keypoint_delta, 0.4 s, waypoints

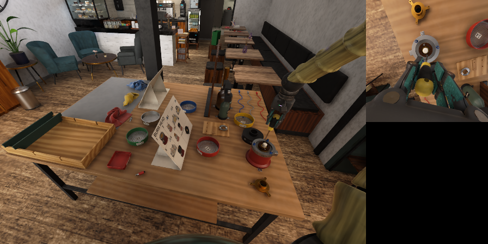R 485 523 626, 2 100 1, -72 1 69, 31. Base. Head -16 40. Camera 817, 0 64 77, 100 0 0

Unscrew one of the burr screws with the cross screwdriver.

R506501498479501539513501462 B500500500 E500500
